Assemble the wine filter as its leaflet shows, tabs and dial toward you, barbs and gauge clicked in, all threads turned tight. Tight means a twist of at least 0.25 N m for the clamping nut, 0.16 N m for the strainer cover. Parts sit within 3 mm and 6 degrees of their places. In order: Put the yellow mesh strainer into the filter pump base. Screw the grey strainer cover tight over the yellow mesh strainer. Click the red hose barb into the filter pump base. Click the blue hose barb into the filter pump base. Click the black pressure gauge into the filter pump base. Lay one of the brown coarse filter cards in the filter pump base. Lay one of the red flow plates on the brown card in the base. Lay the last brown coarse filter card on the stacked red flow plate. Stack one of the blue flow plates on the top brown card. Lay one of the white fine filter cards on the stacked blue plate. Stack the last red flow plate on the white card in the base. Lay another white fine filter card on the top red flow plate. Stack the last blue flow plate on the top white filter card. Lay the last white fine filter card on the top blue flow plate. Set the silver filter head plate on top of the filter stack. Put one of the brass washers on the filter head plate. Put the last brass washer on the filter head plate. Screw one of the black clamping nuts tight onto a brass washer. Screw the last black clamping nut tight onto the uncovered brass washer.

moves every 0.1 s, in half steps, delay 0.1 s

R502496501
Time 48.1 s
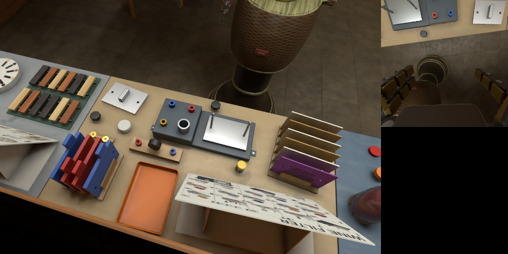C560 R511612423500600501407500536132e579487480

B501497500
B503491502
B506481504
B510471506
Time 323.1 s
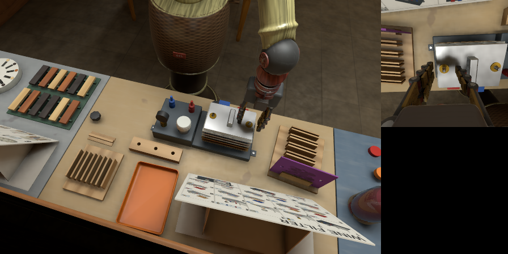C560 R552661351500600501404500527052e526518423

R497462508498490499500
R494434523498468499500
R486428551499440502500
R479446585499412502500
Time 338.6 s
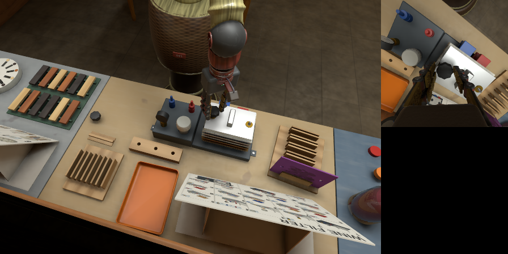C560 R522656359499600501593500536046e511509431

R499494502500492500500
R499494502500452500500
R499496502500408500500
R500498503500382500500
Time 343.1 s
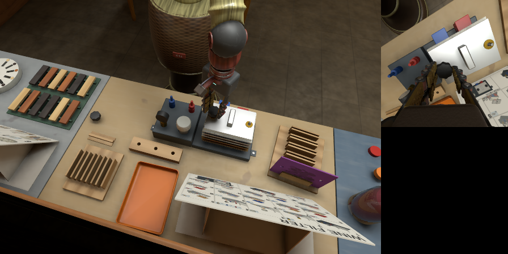C560 R522656359499600501569501428036e511510431

R500496503500624500500
R500496503500626500500
R499496502500626500500
R499496502500624500500
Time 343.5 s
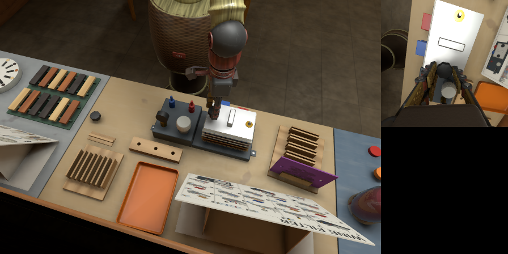C560 R522656359499600501492501400036e511510431

R499496502500624500500
R499496502500624500500
R499496502500624500500
R499496502500624500500
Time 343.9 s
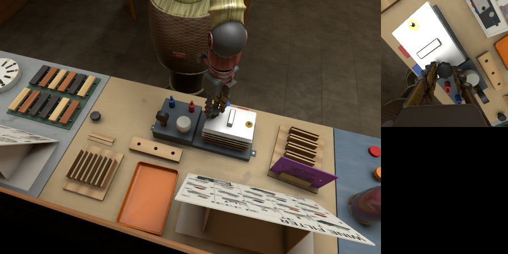C560 R522656359499600501419500442036e511510431

R499496502500624500500
R499496502499626502500
R499496502499624502500
R499496502499624502500
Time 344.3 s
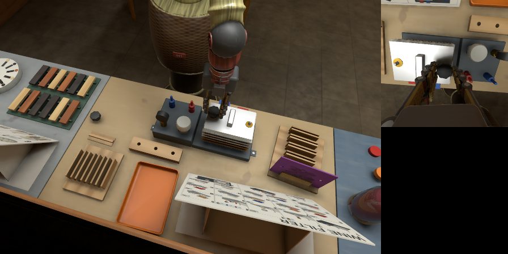C560 R522656359500600501403499525036e511510431

R499496502500624500500
R497496500500624500500
R497496500500624500500
R497496500500624500500
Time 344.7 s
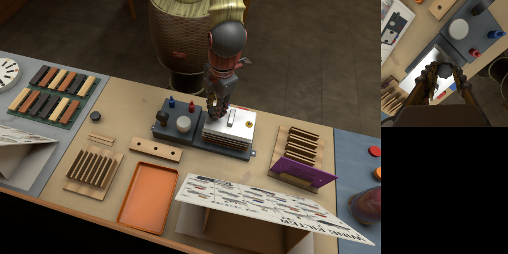C560 R522656359500600501457499590036e511510431

R499496502500624500500
R498496503500624500500
R498496503500624500500
R498496503500624500500
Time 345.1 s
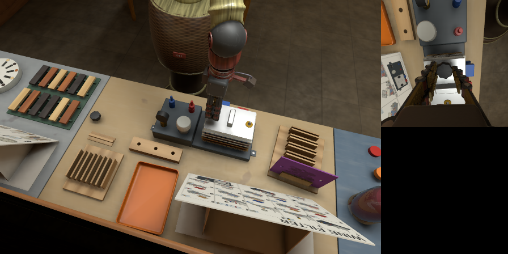C560 R522656359500600500541500591036e511510431

R498496503500618500500
R498496503500576500500
R498496503500532500500
hold
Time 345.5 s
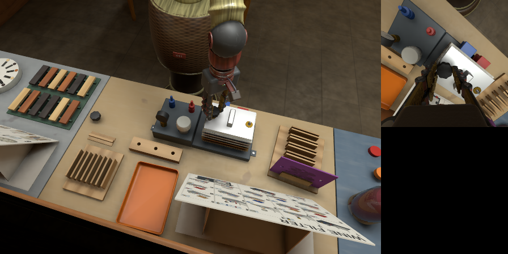C560 R522656359499600500592500538036e511510432

hold
R498496503500500500510
hold
hold
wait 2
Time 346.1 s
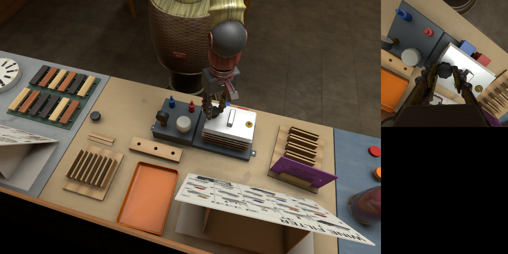C560 R522656359499600500593500536037e511510432

Re506502482
hold
hold
R499498502500492500500
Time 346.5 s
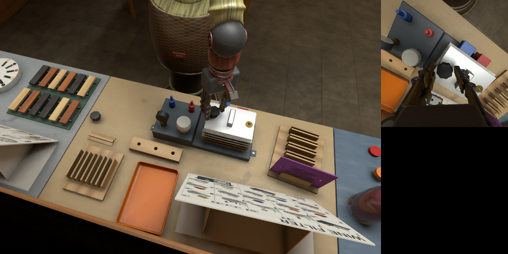C560 R522656359499600500593501536046e511510431

R499496502500452500500
R498496503500408500500
R499496502500382500500
R499496504500376500500
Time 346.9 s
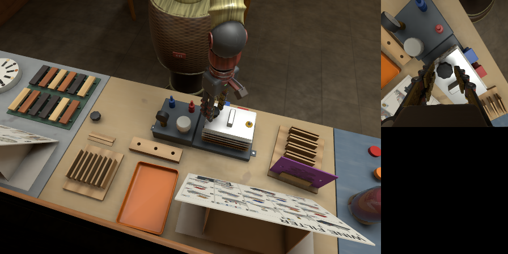C560 R522656359499600501571500571046e511510431

R499496502500376500500
R498496503500378500500
R499498502500378500500
R498498503500378500500
